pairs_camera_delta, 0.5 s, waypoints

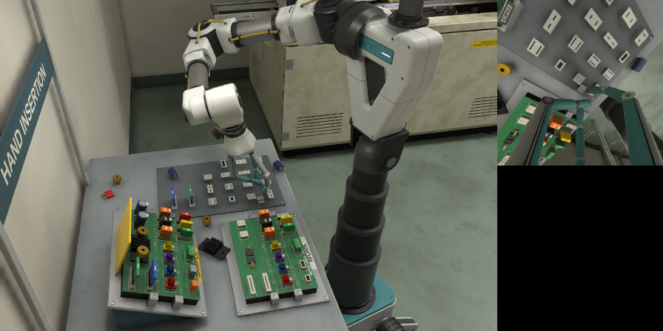R 19 62 1272, 26 73 63, 91 -41 10, 35, tips 0 19 187, 23 13 200, -23 13 200. Base. Camera 892, -1 -79 -61

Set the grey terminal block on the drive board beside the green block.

position x=+2 y=+19 z=+19 rotation rx=+2.2 ry=+3.4 rz=+3.1 grip=-1 thumb thumb_x=+0 thumb_y=+0 thumb_z=+0 index index_x=+0 index_y=+0 index_z=+0 middle middle_x=+0 middle_y=-1 middle_z=-1 | base forward=+0 left=+0 turn_left=+0.0
